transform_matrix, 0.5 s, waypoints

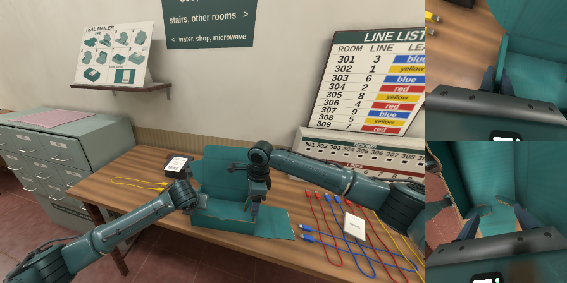R 508 -144 893, 3 -1 -100, 99 -10 3, 75. L 535 62 856, 57 -8 -82, -17 -98 -3, 15. Base. Head 0 27. Camera 119 0 1335, 89 0 -45, 0 -100 0
right matrix: 0.103 0.994 0.026 0.508 0.995 -0.103 -0.007 -0.144 -0.004 0.027 -1.000 0.893; gripper: 0.075
left matrix: 0.801 -0.174 0.573 0.535 -0.158 -0.984 -0.078 0.062 0.577 -0.028 -0.816 0.856; gripper: 0.015
base: 0.000 0.000 0.000
head: -0.002 0.471

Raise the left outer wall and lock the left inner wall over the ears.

right matrix: 0.104 0.995 0.008 0.508 0.995 -0.104 -0.012 -0.145 -0.011 0.009 -1.000 0.879
left matrix: 0.736 -0.171 0.655 0.555 -0.172 -0.983 -0.063 0.062 0.655 -0.066 -0.753 0.841
base: 0.000 0.000 -0.001
head: -0.005 0.473
